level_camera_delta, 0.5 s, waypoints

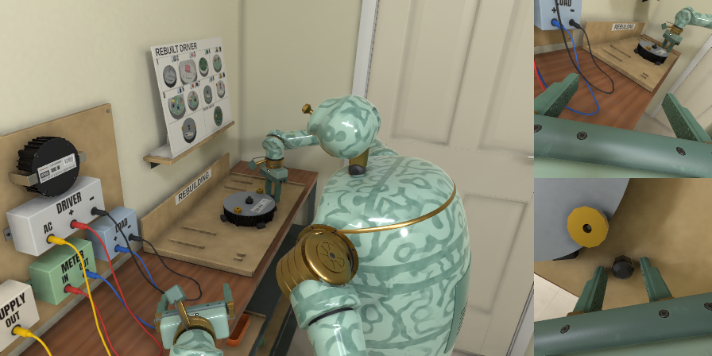R 39 646 1307, -1 100 1, -56 -1 83, 44. L -125 530 618, -16 19 97, 98 -10 18, 110. Base. Camera 677, 1 40 92, 100 -3 0

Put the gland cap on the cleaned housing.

R500507500500500500472 B500500500
